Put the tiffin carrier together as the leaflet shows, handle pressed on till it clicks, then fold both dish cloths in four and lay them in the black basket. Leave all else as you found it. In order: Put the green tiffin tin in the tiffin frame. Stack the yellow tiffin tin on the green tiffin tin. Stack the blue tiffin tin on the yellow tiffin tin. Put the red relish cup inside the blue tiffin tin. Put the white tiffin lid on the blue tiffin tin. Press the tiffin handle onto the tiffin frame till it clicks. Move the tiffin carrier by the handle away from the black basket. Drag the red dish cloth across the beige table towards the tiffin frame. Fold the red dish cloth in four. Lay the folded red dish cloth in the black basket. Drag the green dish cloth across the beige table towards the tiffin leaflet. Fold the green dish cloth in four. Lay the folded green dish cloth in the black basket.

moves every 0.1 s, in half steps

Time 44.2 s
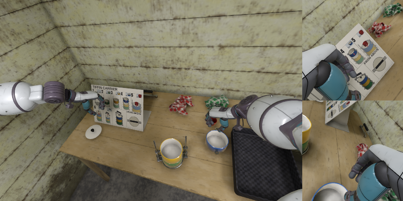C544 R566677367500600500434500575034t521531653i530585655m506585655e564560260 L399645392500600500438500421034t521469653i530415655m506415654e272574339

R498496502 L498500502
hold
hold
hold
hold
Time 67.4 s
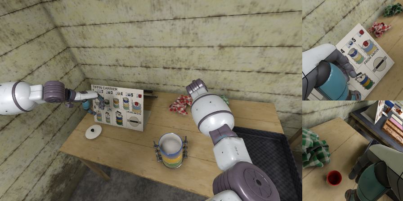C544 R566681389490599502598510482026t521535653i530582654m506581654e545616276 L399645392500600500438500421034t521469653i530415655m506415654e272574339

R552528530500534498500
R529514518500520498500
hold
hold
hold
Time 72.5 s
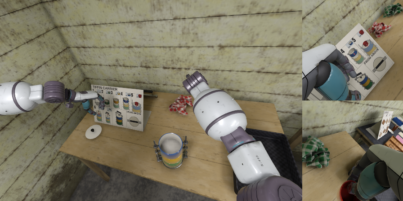C544 R558658380494600501599506512000t522551652i529567654m506565654e555609264 L399645392500600500438500421034t521469653i530415655m506415654e272574339

R430470455498462502500e530488450
R432470454498462502500e527490453
R432470454498462502500e523490456
R430472455498462502500e522490460
R430472455498462502500e520488462
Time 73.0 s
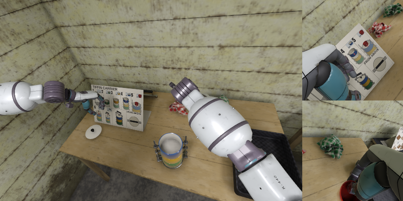C544 R540650369495600498590506544000t522551652i529567654m506565654e562606252 L399645392500600500438500421034t521469653i530415655m506415654e272574339

R432472454498462502500
R432470456498462502500
R432472454498462502500
R430472455498462502500
R432472456498462502500e512484474
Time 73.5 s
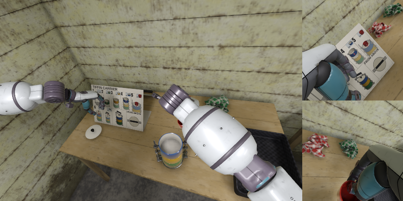C544 R522642357496600496570506571000t522551652i529567654m506565654e566604243 L399645392500600500438500421034t521469653i530415655m506415654e272574339

R430474457498462502500e511482478
R432480456498462500500
R434496456498464500500
R446532466498470502500
R464566476498480502500
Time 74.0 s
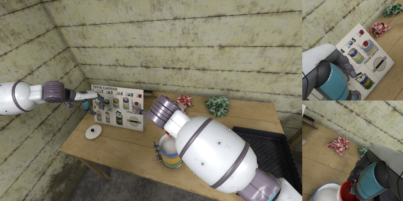C544 R506643347497600494546507589000t522551652i529567654m506565654e568603238 L399645392500600500438500421034t521469653i530415655m506415654e272574339

R482580487498490502500e496530478
R493568497500496502500e497522484
R500540502
R500516500
hold
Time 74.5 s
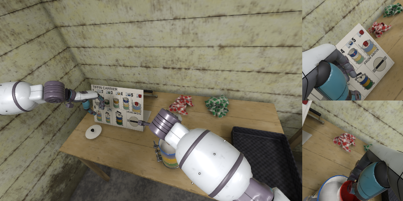C544 R505655346497600494543507590000t522551652i529567654m506565654e567608235 L399645392500600500438500421034t521469653i530415655m506415654e272574339

hold
R494508491
R489516482
R486528474
R485536472
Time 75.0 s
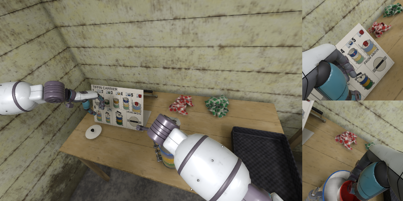C544 R502659342497600494543507590000t522551652i529567654m506565654e567610233 L399645392500600500438500421034t521469653i530415655m506415654e272574339

R489548480
R494556491t503520492i500485494
R498554498
R500544500e495512495
R500530500
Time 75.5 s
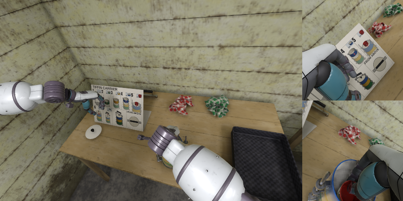C544 R501672340497600493543507590000t522551652i530567654m506565654e565615230 L399645392500600500438500421034t521469653i530415655m506415654e272574339

R500518500
R500510500
hold
hold
hold
R500500498t501510497i500493498m500497499
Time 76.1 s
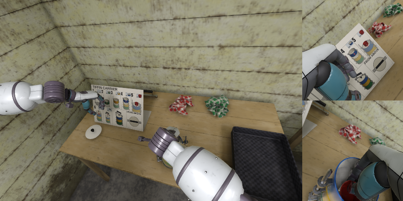C544 R501674340497600494543507590000t522550652i530567654m506565654e565616230 L399645392500600500438500421034t521469653i530415655m506415654e272574339

R499500496t500501500i500499500m500499500
R499500494t500499500i500501500m500501500
R497498494
R497484496t500499499i500501499m500501499
R500464498m500501499
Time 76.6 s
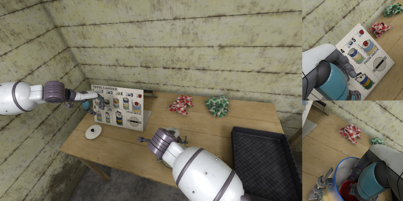C544 R501673340497600494543507590000t522549652i530570655m506568654e565615229 L399645392500600500438500421034t521469653i530415655m506415654e272574339

R500442500t500495500i500504499m500505499
R500430500t500493501i499507500m500509500
R500414500t500492501i499508500e513460516
R500408500t500495501i500503501m500505501
R500436500
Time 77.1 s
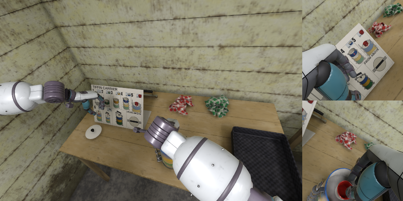C544 R501653339497600494543506590016t522541653i529578654m506577654e568607232 L399645392500600500438500421034t521469653i530415655m506415654e272574339

hold
hold
Rm500499500
R500494500 L498502500500502500500t500502500i500498500m500498500
R500470500 L485516505500510500500t500505500i500495500m500495500
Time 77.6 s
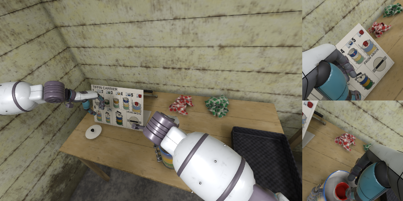C544 R501650339497600494543507590016t522540653i530576655m506576654e568606232 L399645392500600500438500422035t521469653i530414655m506414654e272574339

R509446503 L467532509500520500500t500508500i500492500m500492500
R540444512 L451548512500528500500i500494500
R576462518502498500500 L443558513500534498500
R601490524502496500500e516470449 L441562514500536498500
R612508526e514476447 L442560516500538500500
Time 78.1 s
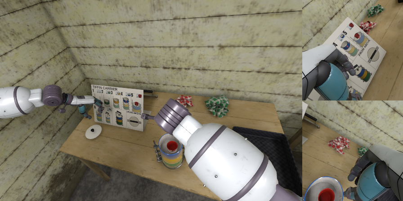C544 R514640343497600494542506591016t522540653i530576655m506576654e571600227 L387657395500600500420500440050t521477653i530407655m506407654e266574331

R612518526504498499500e510484452 L442558518500538500500
R612522526504498497500 L440562518500538500500
R610520527504498497500 L440562516500538500500
R612516526504498497500 L440560516500538500500
R612518526504498499500 L440560516498538500500
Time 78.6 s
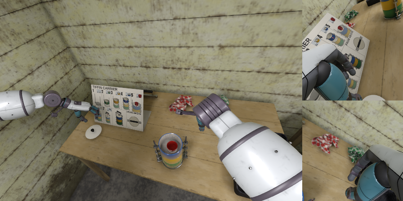C544 R544644349499600496540504591016t522540653i530576655m506576654e573597218 L371673400500600500405501470050t521477653i530407655m506407654e264576329

R612520526504498499500 L444558515500536500500
R612520526504498497500e501494492 L454550514500532500500
R607520525504498497500e502494498 L463540510500526500500
R593514521504498497500 L479522506
R572514517504498499500
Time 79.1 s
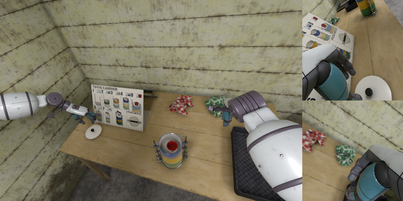C544 R572649355499600498538502592016t522540653i530576655m506576654e573596217 L360685403501600500400501494050t521477653i530407655m506407654e267578332

R538504510 L500498502500502502500
R514502502
L500500500500500500500
hold
hold
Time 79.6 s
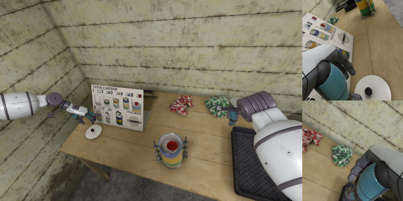C544 R577650356499600500538500593016t522540653i530576655m506576654e573597217 L360684403501600500400501495050t521477653i530407655m506407654e267578332

hold
L500500498
hold
L500500498
hold
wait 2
